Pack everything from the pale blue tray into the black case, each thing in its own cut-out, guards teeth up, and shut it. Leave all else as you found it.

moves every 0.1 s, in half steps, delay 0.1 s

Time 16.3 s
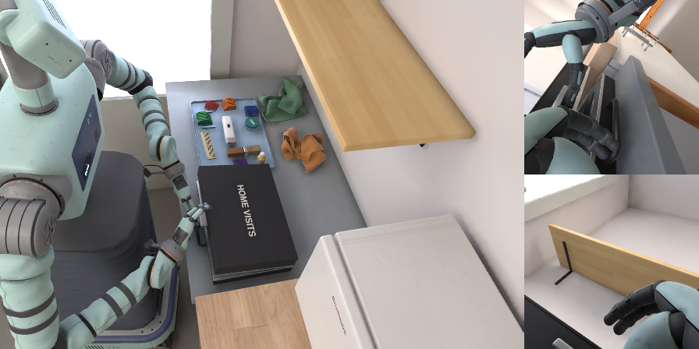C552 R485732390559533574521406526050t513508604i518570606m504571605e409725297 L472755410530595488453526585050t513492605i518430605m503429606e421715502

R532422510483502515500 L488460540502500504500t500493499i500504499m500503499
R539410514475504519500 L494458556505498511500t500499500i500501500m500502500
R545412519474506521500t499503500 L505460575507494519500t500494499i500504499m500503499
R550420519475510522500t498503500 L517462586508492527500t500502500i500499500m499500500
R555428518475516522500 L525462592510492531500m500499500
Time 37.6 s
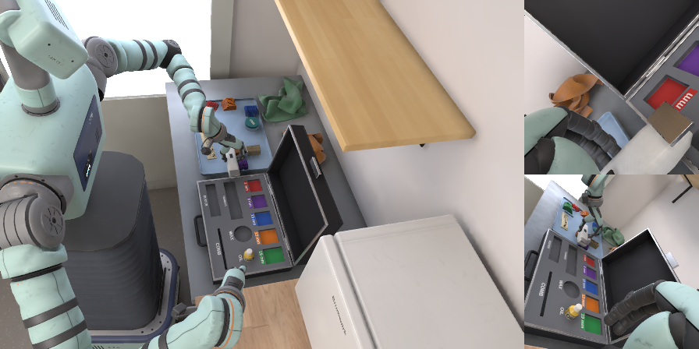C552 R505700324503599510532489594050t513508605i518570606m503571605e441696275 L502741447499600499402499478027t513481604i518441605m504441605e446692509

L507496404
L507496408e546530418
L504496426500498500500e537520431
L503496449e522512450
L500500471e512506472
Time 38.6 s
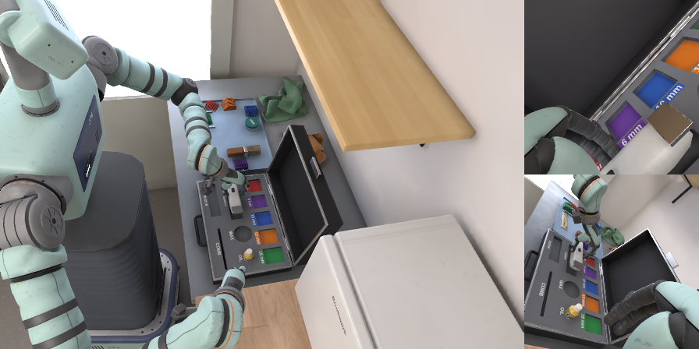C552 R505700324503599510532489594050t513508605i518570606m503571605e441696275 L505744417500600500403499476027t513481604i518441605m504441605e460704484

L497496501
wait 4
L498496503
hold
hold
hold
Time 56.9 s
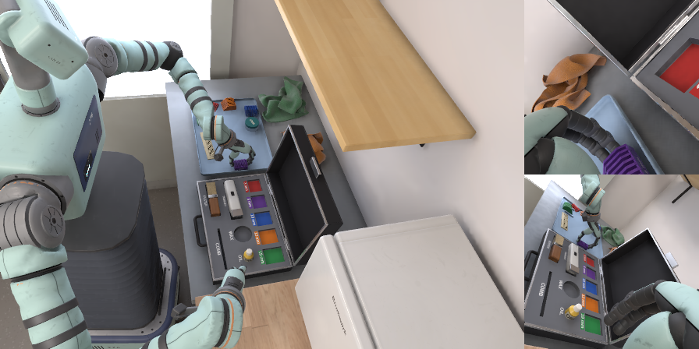C552 R505700324503599510532489594050t513508605i518570606m503571605e441696275 L510755458500600500404500472042t513489605i518435605m504434605e445691510

L497470501
L502454494498506499500e510472507
L507440478500514500500
L509446470500528500500
L509468470500544500500
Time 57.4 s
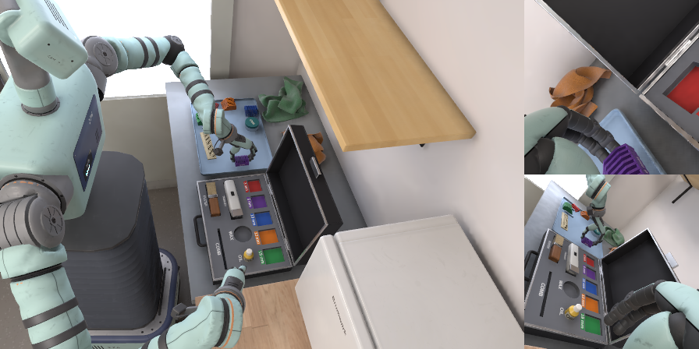C552 R505700324503599510532489594050t513508605i518570606m503571605e441696275 L511746455500600500403500478042t513489604i518435605m504434605e448686511

L511484466500554500500
L515492460498558499500
L516496455498558499500
L515496450500558500500
L517496446500558500500
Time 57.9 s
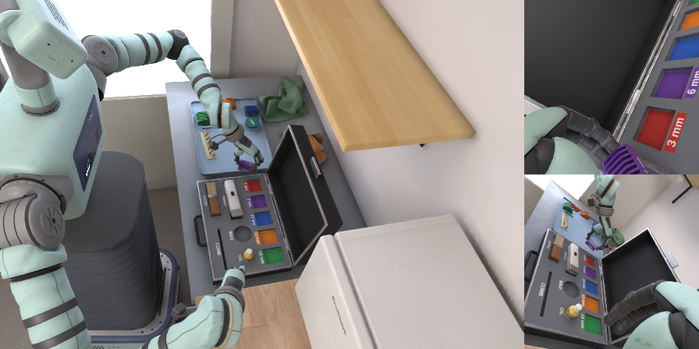C552 R505700324503599510532489594050t513508605i518570606m503571605e441696275 L515741443500600500405500533042t513489604i518435605m504434605e453680510

L519496447498558499500
L518496449498558499500
L516496448500558500500
L515496450500558500500
L514496454498558499500
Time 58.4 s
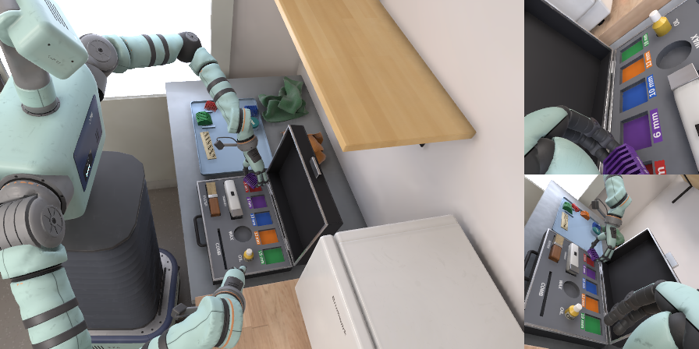C552 R505700324503599510532489594050t513508605i518570606m503571605e441696275 L521741428500600500437500578042t513489604i518435605m504434605e464676501

L511498462500556500500
L509498470501552498500
L505502475498538499500
L507506476
L505510482
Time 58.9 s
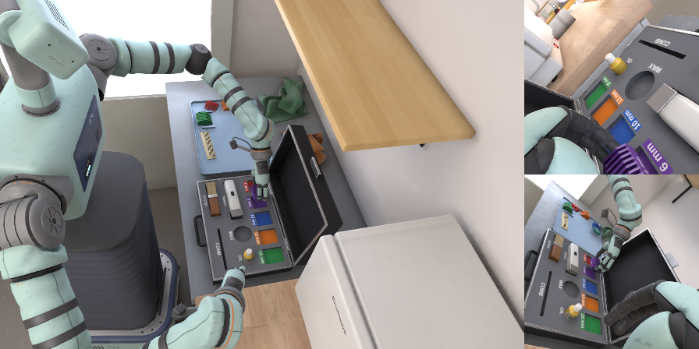C552 R505700324503599510532489594050t513508605i518570606m503571605e441696275 L524742419500600500476500597042t513489604i518435605m504434605e471680490

L501510491501500498500
L497508498
L497506501
L498504503
hold
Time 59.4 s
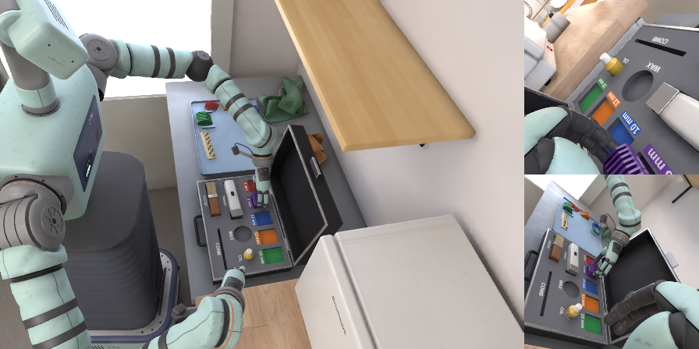C552 R505700324503599510532489594050t513508605i518570606m503571605e441696275 L525745416500600500477500597042t513489604i518435605m504434605e471681488

hold
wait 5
L496500502
L497504501498500499500
L497512501
L497516501
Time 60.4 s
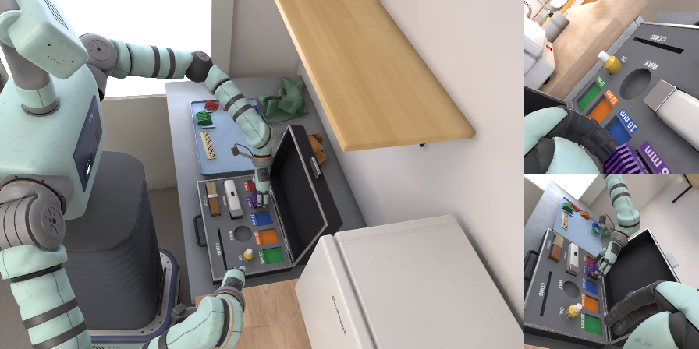C552 R505700324503599510532489594050t513508605i518570606m503571605e441696275 L525747417501600500476501597042t513489604i518435605m504434605e471683488

L497510501
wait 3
Lt500494500i499504500m500502500
Lt499500500i500501500m500501500
L499498502t500501500i500499500m500499500
Lt500501500i500498500m500498500
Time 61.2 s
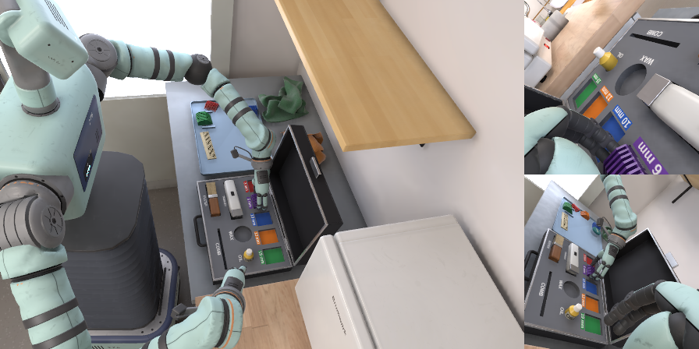C552 R505700324503599510532489594050t513508605i518570606m503571605e441696275 L525749417501600499476501597044t513490604i518434606m504434605e470684488

Lt500502500i500497500m500497500
Lt500503500i500497500m500497500
Lt500507500i500492500m500493500
Lt500505500
hold
hold
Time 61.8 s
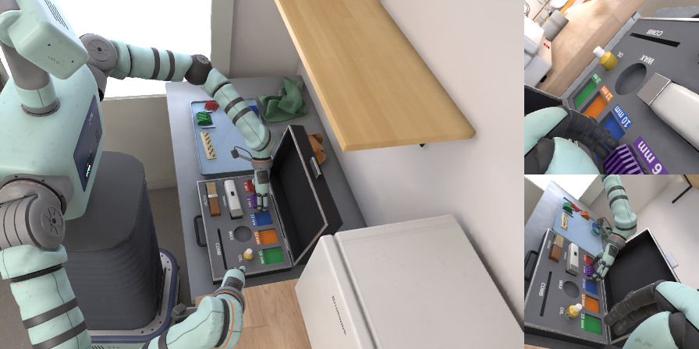C552 R505700324503599510532489594050t513508605i518570606m503571605e441696275 L525749417501600499476501597057t513496604i518426606m504427606e470684488

L496486502500498500500
L496470507500496500500
L492464523500490500500
L484468549500480500500
L477476574500470500500
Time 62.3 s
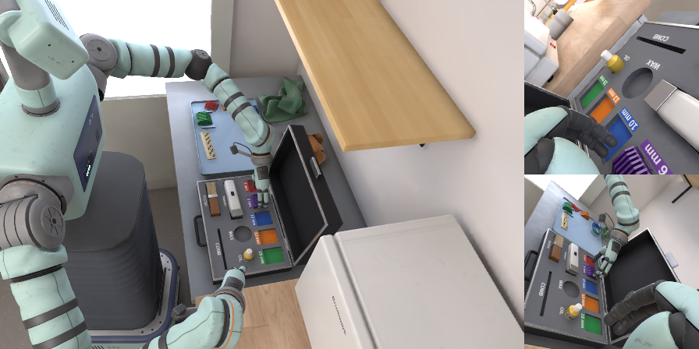C552 R505700324503599510532489594050t513508605i518570606m503571605e441696275 L524744419501600500472501596059t513496604i518425606m504425605e470680491

L470488591500458500500
L467494603499452502500e442462575
L467496610499452502500
L469498617499452502500
L474498617500454500500
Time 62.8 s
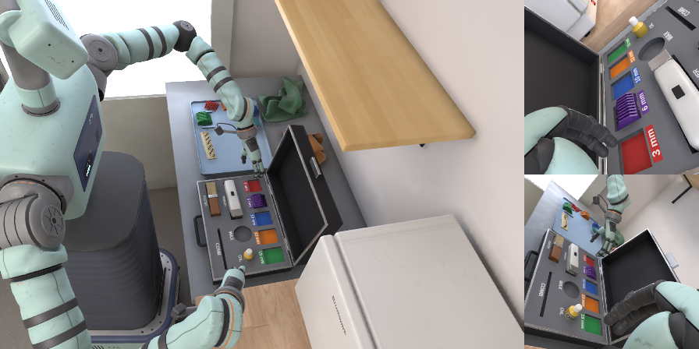C552 R505700324503599510532489594050t513508605i518570606m503571605e441696275 L517741444501600500437501578059t513496604i518425606m504425605e455671512

L480498619502454501500
L486498621501454503500
L495498622500456500500
L500498621500456500500
L506496620500456500500
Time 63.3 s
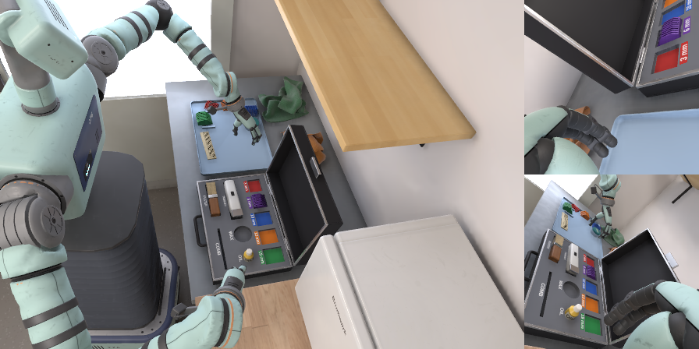C552 R505700324503599510532489594050t513508605i518570606m503571605e441696275 L512741482500600500408501539059t513496604i518425606m504425605e434662524

L513496620502456501500
L515498617502456501500
L516498612501454498500
L515504602501458498500
L514510587500466500500
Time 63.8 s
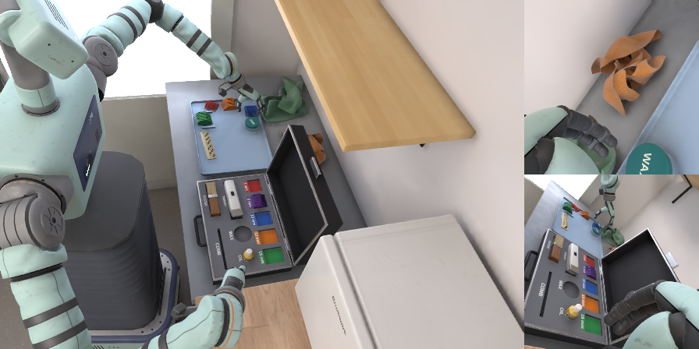C552 R505700324503599510532489594050t513508605i518570606m503571605e441696275 L516741511500600499400500501059t513496604i518425606m504425605e430660526

L509516562500478500500
L504522537
L500518517
L499506504
hold
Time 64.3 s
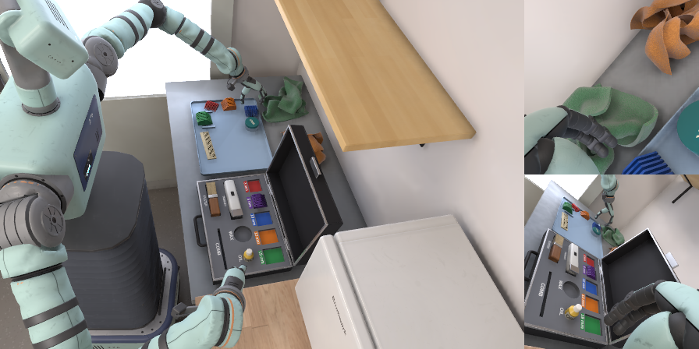C552 R505700324503599510532489594050t513508605i518570606m503571605e441696275 L518747527500600499401500484059t513496604i518425606m504425605e432664525

hold
hold
hold
L499498497
L501498496
L498496496
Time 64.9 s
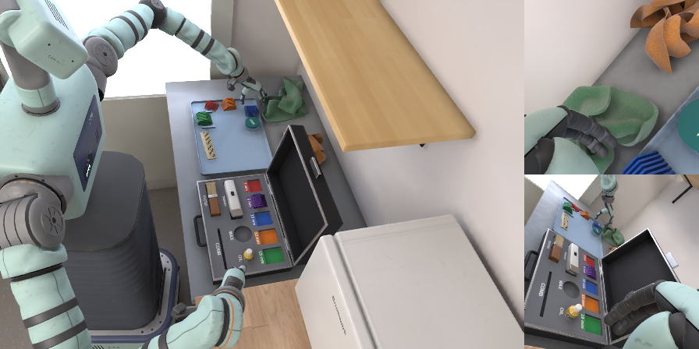C552 R505700324503599510532489594050t513508605i518570606m503571605e441696275 L518747527500600499401500484059t513496604i518425606m504425605e432665525

hold
hold
hold
L497512498
L497526498
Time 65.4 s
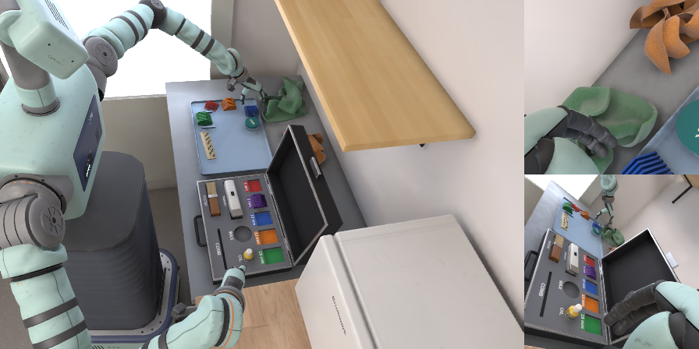C552 R505700324503599510532489594050t513508605i518570606m503571605e441696275 L518748526500600499401500484059t513496604i518425606m504425605e432665525

L496528499
L497524501
L498514499
hold
hold
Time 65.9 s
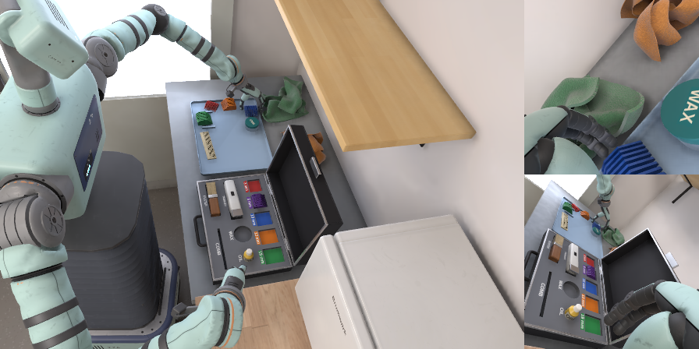C552 R505700324503599510532489594050t513508605i518570606m503571605e441696275 L518754526500600499401500484059t513496604i518425606m504425605e433669524

Lt500497500i500502500m500503500
Lt500494500i500504500m500505500
hold
Lt500495500i500504500m500505500
Lt500495500i500504500m500505500
Li500504500m500505500
Lt500496500i500505500m500505500
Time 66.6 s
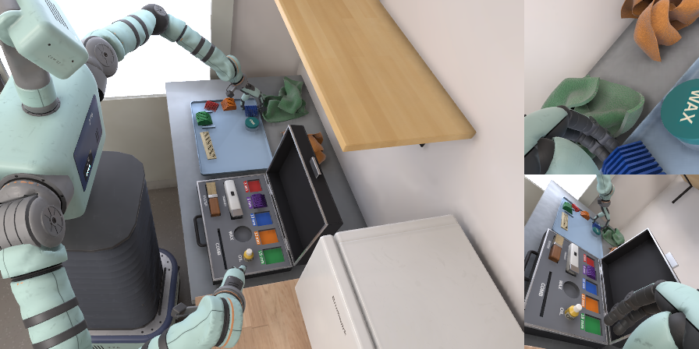C552 R505700324503599510532489594050t513508605i518570606m503571605e441696275 L518754526500600499401500484045t513489604i518431606m504432606e433669524

Lt500501500i500505500m500500499
Li500505500
Lt500497500i500501500m500502500
Lt500491500i500503500m500504500
Lt501486499i500505499m500505500
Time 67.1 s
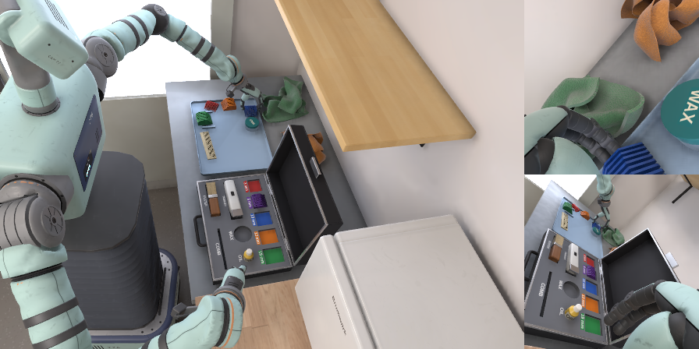C552 R505700324503599510532489594050t513508605i518570606m503571605e441696275 L518754526500600499401500484044t513490605i518434606m504434605e433669524

L498494499m500504499
L498478499i500507499m500506499
L496458495502502501500e497468505
L496438478502506501500t500488498
L494428455500512500500
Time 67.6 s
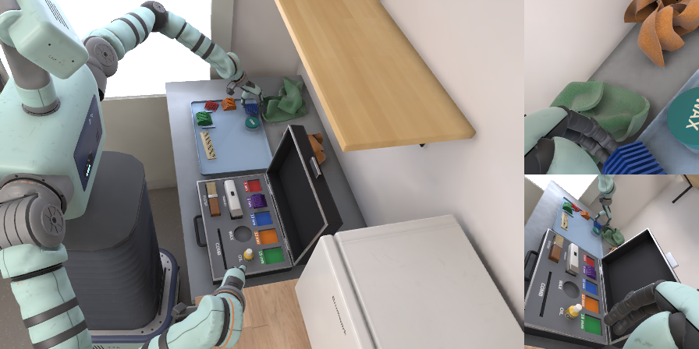C552 R505700324503599510532489594050t513508605i518570606m503571605e441696275 L518750526500600500401500485042t513488605i518434605m503434605e433666524

L492442430500528500500
L491466407500542500500
L488484388498544499500
L487494376497542501500
L488498371499542502500
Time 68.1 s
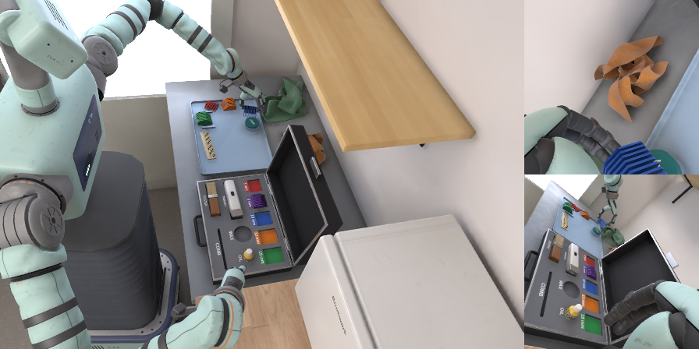C552 R505700324503599510532489594050t513508605i518570606m503571605e441696275 L516738502500600500401500517042t513488605i518434605m503434605e432659525

L491498371500542500500
L495496371498540499500
L500496372497540501500
L505498371499542502500e564526466
L511498372500542500500e572524457
